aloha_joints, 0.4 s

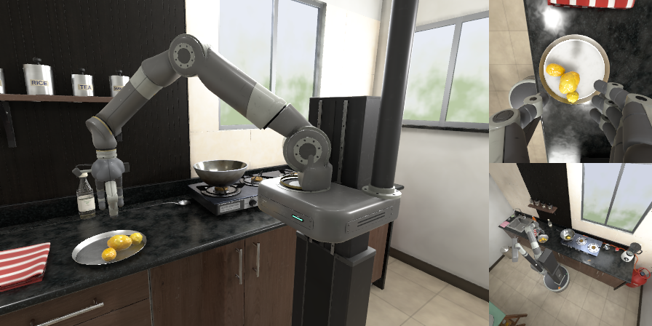R joints 40 47 -12 81 -7 64 21, 493 -475 999, -1 1 -100, -5 -100 -1, 80, tips 0 -53 176, 30 50 179, 0 51 178, -30 51 178. Torso joints 854. Base. Camera 585 495 1346, -54 -82 -21, -83 55 1
[0.699, 0.817, -0.205, 1.405, -0.115, 1.110, 0.372, 0.52, 0.000, -0.053, 0.176, 0.030, 0.050, 0.179, 0.000, 0.051, 0.178, -0.030, 0.051, 0.178, 0.854, 0.000, 0.000, 0.000]

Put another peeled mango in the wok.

[0.690, 0.889, -0.200, 1.402, -0.060, 1.015, 0.433, 0.53, 0.000, -0.053, 0.176, 0.030, 0.051, 0.179, 0.000, 0.051, 0.178, -0.030, 0.051, 0.178, 0.855, 0.000, 0.000, 0.000]
